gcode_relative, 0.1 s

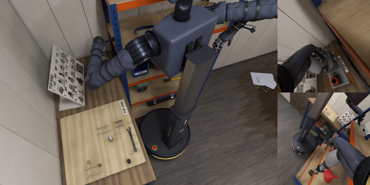R 17 -467 242, 0 0 -100, 13 99 0, 96, tips 15 -12 123, 21 106 124, 4 106 125, -13 107 122, -28 104 102. L 560 225 187, 0 -1 -100, -97 25 0, 29, tips 15 -25 124, 24 -69 125, 6 -69 125, -10 -41 66, -21 -39 59. Base. Camera -430 560 1135, 47 -30 -83, -59 -81 -4

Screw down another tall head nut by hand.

T2 G91 G1 X-0.3 Y0.3 Z0.3 A0.0 B0.0 C0.0 S29.3
